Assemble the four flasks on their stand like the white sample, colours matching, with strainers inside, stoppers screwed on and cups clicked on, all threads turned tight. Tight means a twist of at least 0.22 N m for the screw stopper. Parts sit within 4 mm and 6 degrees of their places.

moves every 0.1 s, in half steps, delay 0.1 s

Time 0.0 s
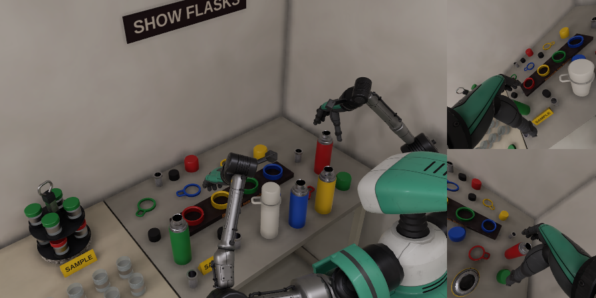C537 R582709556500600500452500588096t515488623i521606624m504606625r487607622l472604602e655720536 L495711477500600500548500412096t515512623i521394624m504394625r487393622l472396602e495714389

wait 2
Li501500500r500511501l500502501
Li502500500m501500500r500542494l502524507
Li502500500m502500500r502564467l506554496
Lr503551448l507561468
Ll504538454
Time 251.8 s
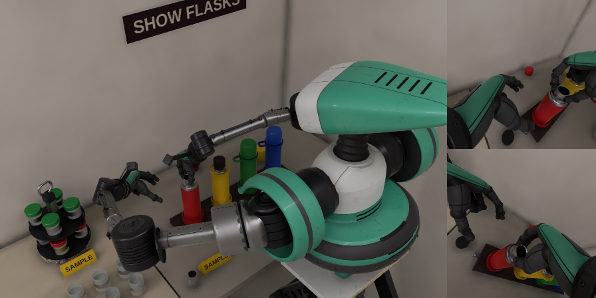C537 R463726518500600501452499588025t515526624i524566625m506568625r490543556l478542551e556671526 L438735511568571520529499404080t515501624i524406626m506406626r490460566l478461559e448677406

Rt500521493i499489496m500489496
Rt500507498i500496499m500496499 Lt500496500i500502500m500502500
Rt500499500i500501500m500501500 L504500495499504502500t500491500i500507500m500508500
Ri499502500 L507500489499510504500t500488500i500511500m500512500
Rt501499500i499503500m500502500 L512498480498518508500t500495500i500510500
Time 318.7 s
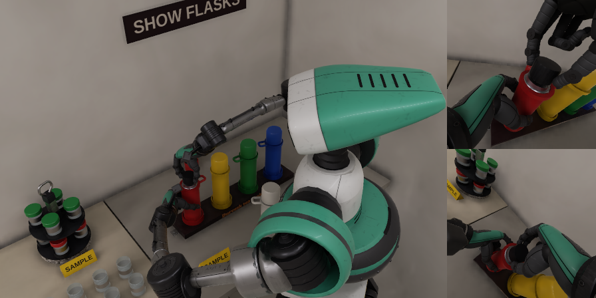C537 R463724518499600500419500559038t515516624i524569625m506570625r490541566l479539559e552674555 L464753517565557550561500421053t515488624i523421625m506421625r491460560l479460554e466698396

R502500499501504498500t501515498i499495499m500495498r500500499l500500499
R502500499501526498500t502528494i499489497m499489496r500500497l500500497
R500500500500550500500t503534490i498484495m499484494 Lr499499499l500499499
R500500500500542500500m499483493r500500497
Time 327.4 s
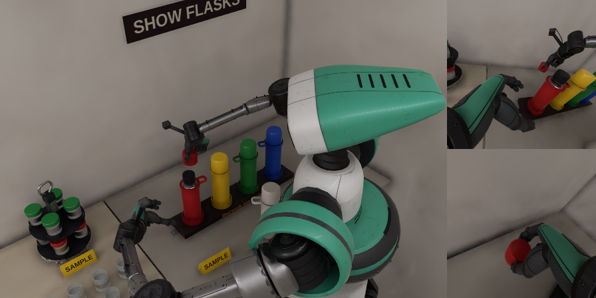C537 R460747577475596508530499596049t515514624i524578625m506578625r490540558l479540553e544674552 L445741491565557550561500421080t515501624i524406626m506406625r490460566l479461559e462691374

R506426419500488500500r500501499l500501498e514468508
R506424417498490499500e509466506
R506426417498490499500
R506426417501488498500r499501499
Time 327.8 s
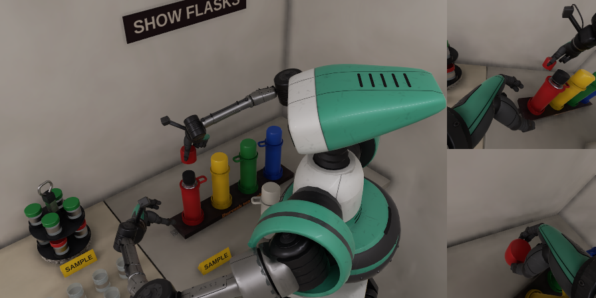C537 R461732560474596506522499598049t515514624i524578625m506578625r490541557l478541551e547667554 L445742491565557550561500421080t515501624i524406626m506406625r490460566l479461559e462691374

R504422416501488498500
R504424416498488499500
R506428417498488499500
R507436415498488499500
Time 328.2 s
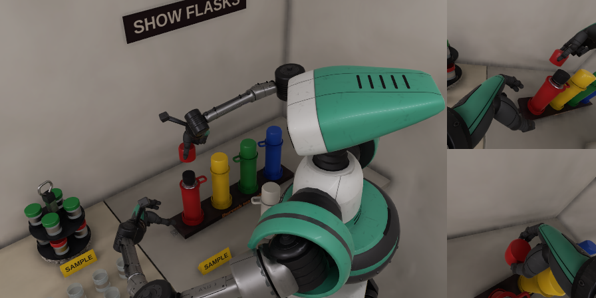C537 R462716543473596504514499599049t515514624i524578625m506578625r490542556l478541551e547662554 L445741491565557550561500421080t515501624i524406626m506406625r490460566l479461559e462691374

R505448414501488498500e469476485
R504472416501490498500e465480484
R505492421500490500500
R505512437498492499500
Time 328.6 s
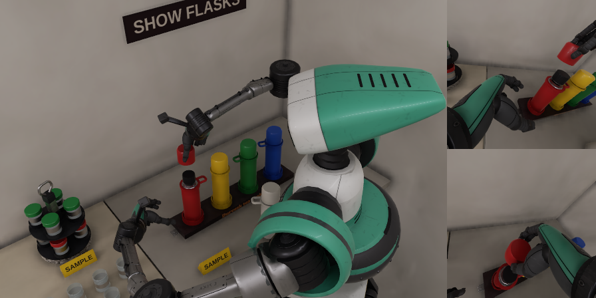C537 R463707526474596503506499600049t515514624i524578625m506578625r490542556l478541551e542658551 L445741491565557550561500421080t515501624i524406626m506406625r490460566l479461559e462690374

R501512459498494499500 L500498500
R501512480t504536491r500501499
hold
hold
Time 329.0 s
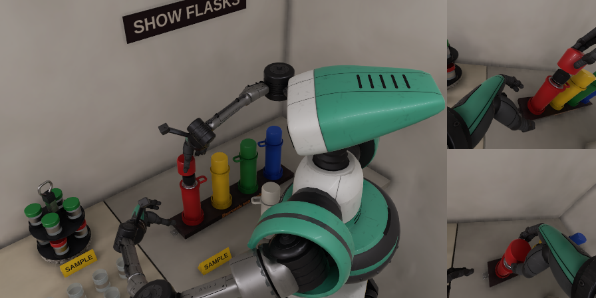C537 R464710518474597501503499600049t516514625i524578625m506578625r490543556l478542551e537659549 L445742491565557550561500421080t515501624i524406626m506406625r490460566l479461559e462691374

hold
R502502501498500499500
R504508501
R506518502499500498500
R505526504499500498500
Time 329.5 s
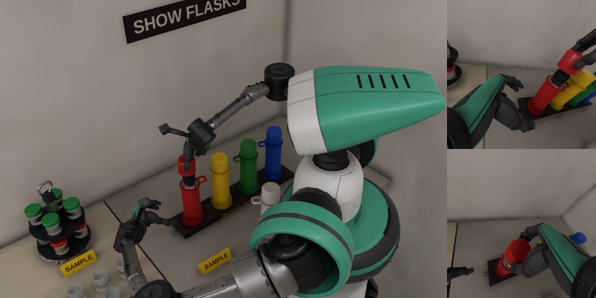C537 R464711518474597500503500600049t516514625i524578625m506577625r490543556l478542551e538659550 L445742491565557550561500421080t515501624i524406626m506406625r490460566l479461559e462691374

R502534501
R500538500
R500538500
R502534501
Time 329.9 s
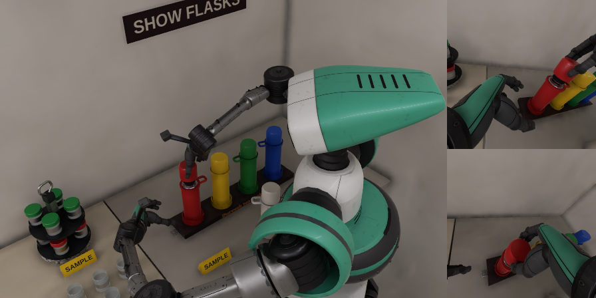C537 R464717518475597500503501600049t516514625i524578625m506577625r490543556l478542551e538662550 L445742491565557550561500421080t515501624i524406626m506406625r490460566l479461559e462691374

R500524500
R501518498
R501514498e498496499
R500514500e500500500
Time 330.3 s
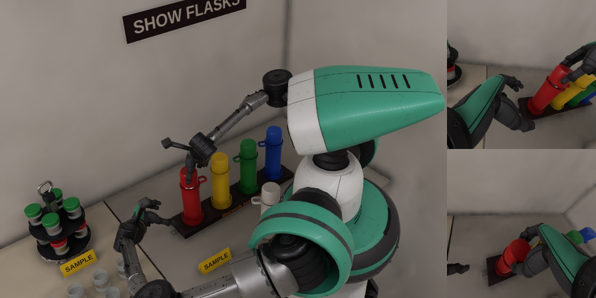C537 R464723518475597500503501600049t516514625i524578625m506577625r490543556l478542551e537665549 L445742491565557550561500421080t515501624i524406626m506406625r490460566l479461559e462691374

R502518501e500504500
R502522501
R500526500
R500528500t502536490
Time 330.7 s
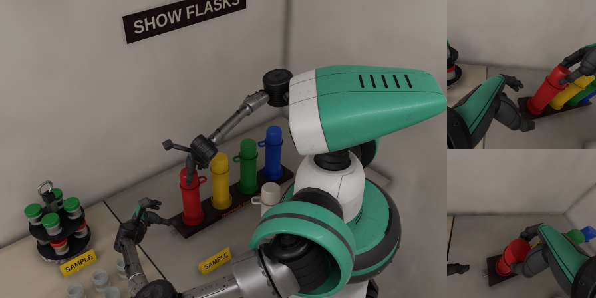C537 R464724518474597500503500600049t516514625i525578625m507577625r490543556l478542551e537664549 L446742490565557550561500421080t515501624i524406626m506406625r490460566l479461559e462691374

hold
hold
R499518502
R500508500
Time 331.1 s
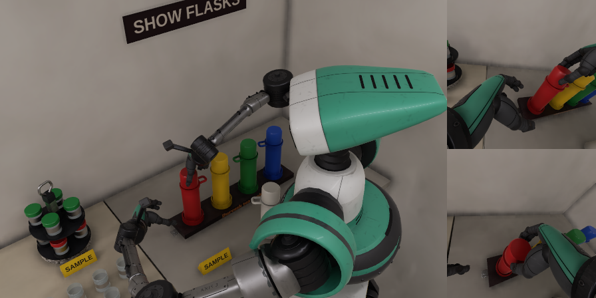C537 R465724518474596501503500600049t517514624i525578625m507577625r490543556l478542551e537665549 L446741490565558550561500421080t515501624i524406626m506406625r490460566l479461559e462691374

R500498500
R500490500
R500484500
R500480500
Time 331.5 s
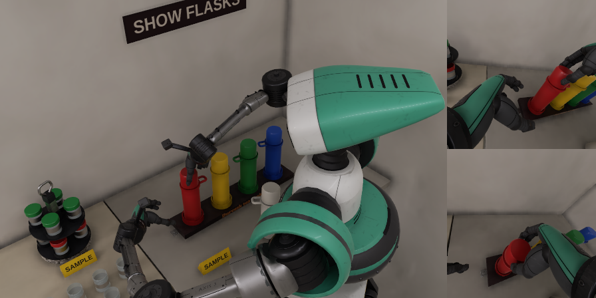C537 R464723518475597500502501600049t516514624i525578625m506577625r490543556l478542551e537664549 L445742491565557550561500421080t515501624i524406626m506406625r490460566l479461559e462691374

R502484499
hold
hold
hold
R500504500
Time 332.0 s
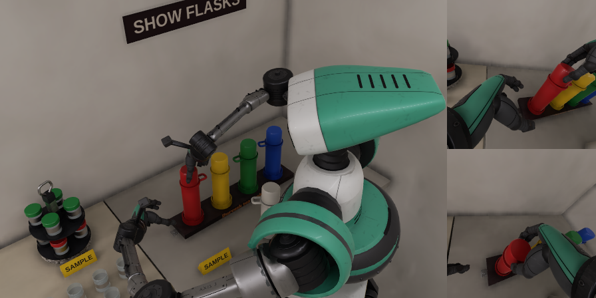C537 R465721518475597500503501600049t515514624i525578625m506577625r490543556l478542551e537664550 L445742491565557550561500421080t515501624i524406626m506406625r490460566l479461559e462691374

R500510500
R501510498
R501506498t502527495i498486498m500486497
R500504500t501509499i499495499m500495499
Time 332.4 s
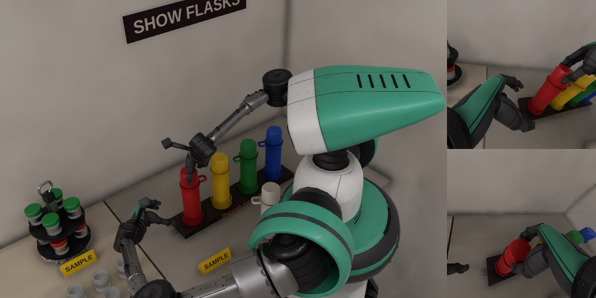C537 R464723518475597500503501600049t515514624i525578625m506577625r490543556l478542551e537665549 L445742491565557550561500421080t515501624i524406626m506406625r490460566l479461559e462691374

Rt500499500i500501500m500501500
R502500501498502499500t500499500
Rt500499500i500502500m500502500
Rt500499500i500503500m500502500
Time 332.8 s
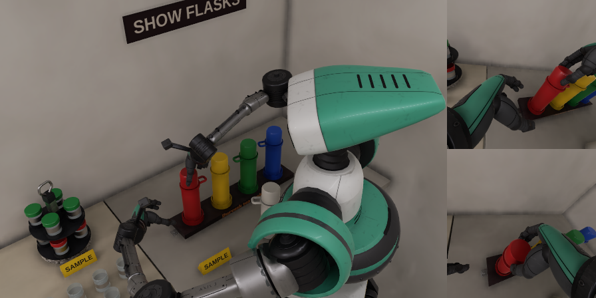C537 R464724518475597500503501600053t515511624i525579625m506579626r490543556l478542551e537665549 L445742491565557550561500421080t515501624i524406626m506406625r490460566l479461559e462691374

Rt500495500i500506500m500506500r500499501l500499501
Rt500490500i500510500m500510500r500499502
Rt500489500i499511500m500511500r500498506l501498505
Rt500494500i499507500r500499504l501499504
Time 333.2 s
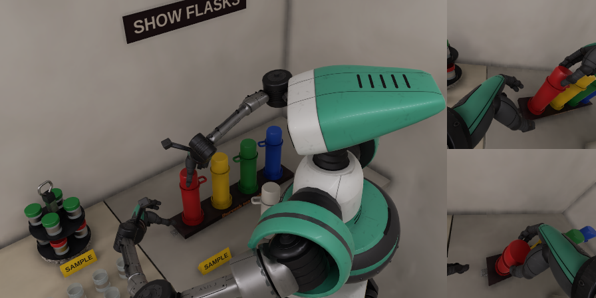C537 R464724518475597499503502600068t515504624i525588626m506587626r490542557l478541552e537665549 L445742491565557550561500421080t515501624i524406626m506406625r490460566l479461559e462691374

Rt500499500
R500494500r500500502l500500502
R501480498
R501462498500498500500t500501500r500500502l500500502
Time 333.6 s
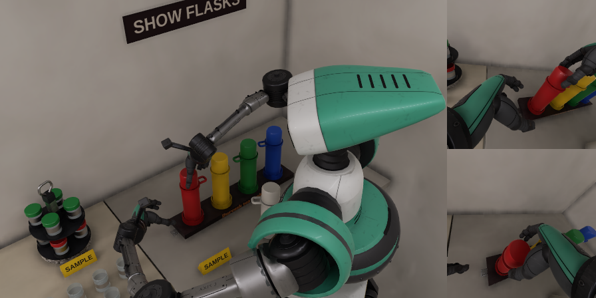C537 R465723518475597499503502600076t515501624i524593626m506592626r490541562l478539556e537664550 L445742491565557550561500421080t515501624i524406626m506406625r490460566l479461559e462691374

R502444499501494498500r500500502e507472504
R507440498501490498500r500500502l500500502e511468505 Le498494501
R512448495501484496500r500500502
R516458494502478494500r500500502
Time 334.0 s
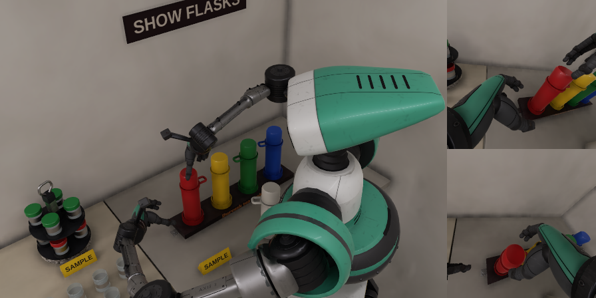C537 R465712518476597498498501600076t515501624i524593626m506592625r490541564l478539558e540659551 L445742491565557550561500421080t515501624i524406626m506406625r490460566l479461559e462690374

R519464491502470492500l501500501
R522464489502466492500
R524464488502464492500
R526464488503462490500
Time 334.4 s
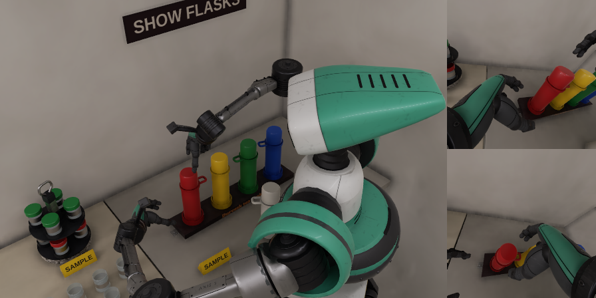C537 R469705516481598496480500598076t515501624i524593626m506592625r490541566l479539559e544657552 L445742491565557550561500421080t515501624i524406626m506406625r490460566l479461559e462690374

R526466487503462490500
R525468486505462491500
R524470488506462491500
R524472488506462491500e531486507
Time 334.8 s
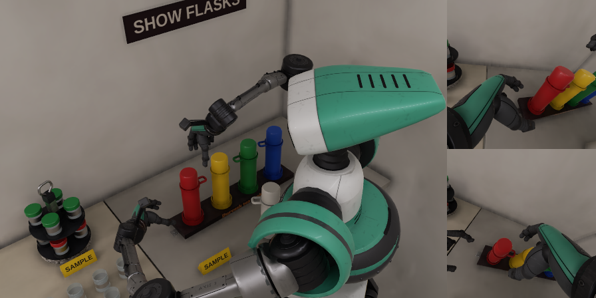C537 R475698513490599495451500587076t515501624i524593626m506592625r490541566l479539559e553654555 L445742491565557550561500421080t515501624i524406626m506406625r490460566l479461559e462690374

R525472486506464493500e531488507
R525474486504464493500e530490504
R522476487506468493500
R519482491505472495500
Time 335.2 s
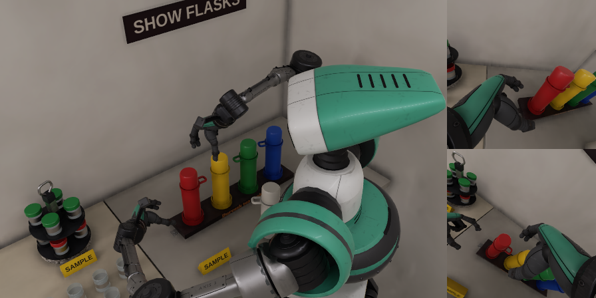C537 R480693511496600497432499573076t515501624i524593626m506592625r490541566l479539559e558652556 L445742491565557550561500421080t515501624i524406626m506406625r490460566l479461559e462690374

R514486494503480497500
R509490496503486497500
hold
R501498498
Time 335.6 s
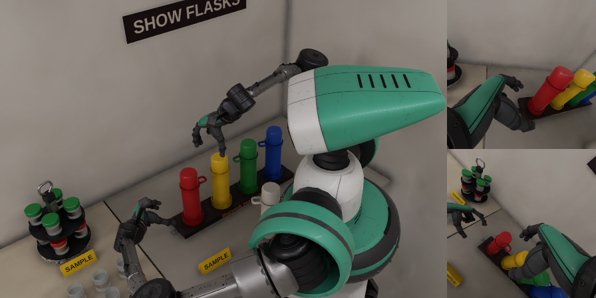C537 R483690509499600500421499561076t515501624i524593626m506592625r490541566l479539559e561652556 L445742491565557550561500421080t515501624i524406626m506406625r490460566l479461559e462690374

hold
hold
hold
hold
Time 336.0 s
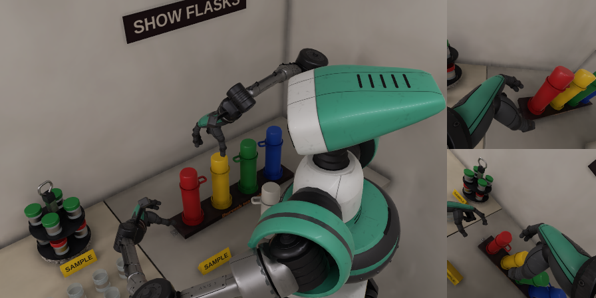C537 R483690509500600500421499561076t515501624i524593626m506592625r490541566l479539559e561651556 L445742491565557550561500421080t515501624i524406626m506406625r490460566l479461559e462690374

hold
hold
hold
hold
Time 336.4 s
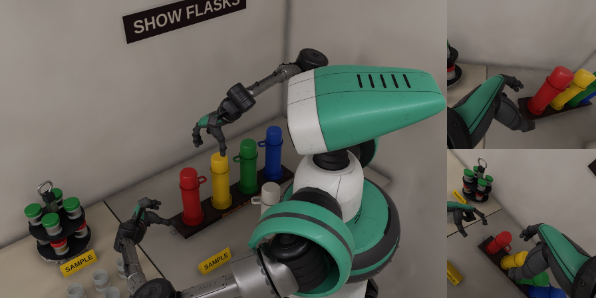C537 R483690509500600500421499561076t515501624i524593626m506592625r490541566l479539559e561652556 L445742491565557550561500421080t515501624i524406626m506406625r490460566l479461559e462690374

hold
hold
hold
hold
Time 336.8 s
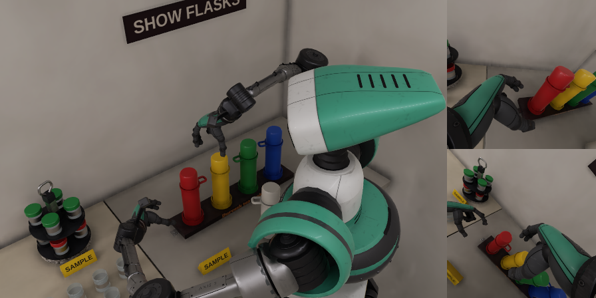C537 R483690509500600500421499561076t515501624i524593626m506592625r490541566l479539559e561652556 L445742491565557550561500421080t515501624i524406626m506406625r490460566l479461559e462690374

done
